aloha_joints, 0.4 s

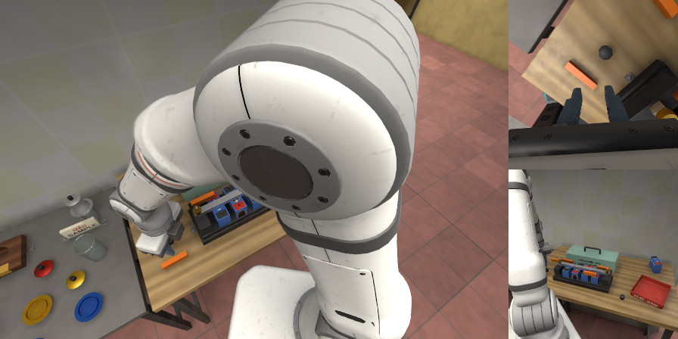R joints -73 17 126 0 37 -13, 178 390 833, 0 1 -100, 100 -8 0, 32. Torso joints 387. Base. Head 8 53. Camera -2 161 1410, 60 9 -79, 14 -99 0
[-1.276, 0.297, 2.197, 0.007, 0.644, -0.224, 0.29, 0.387, 0.000, 0.000, 0.000, 0.141, 0.917]

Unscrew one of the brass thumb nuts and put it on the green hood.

[-1.229, 0.247, 2.183, -0.001, 0.706, 0.560, 0.29, 0.387, 0.000, 0.000, 0.000, 0.139, 0.916]
